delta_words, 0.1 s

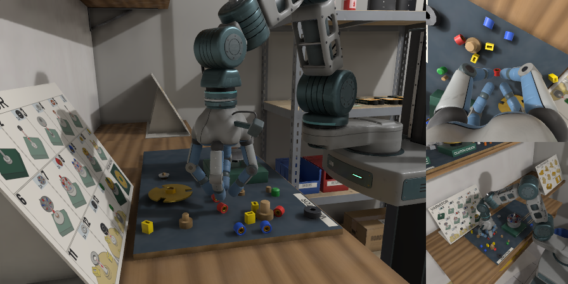R 13 232 572, 0 100 1, -98 0 19, 24, tips 0 -21 156, 22 0 155, 0 22 155, -22 0 155. Base. Camera 1154, -1 24 97, 100 2 0

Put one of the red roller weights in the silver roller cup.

R left 1 down 5 near 1 tipaway 0 close 9t500501499i495500499m500495499r505500499 B500500500
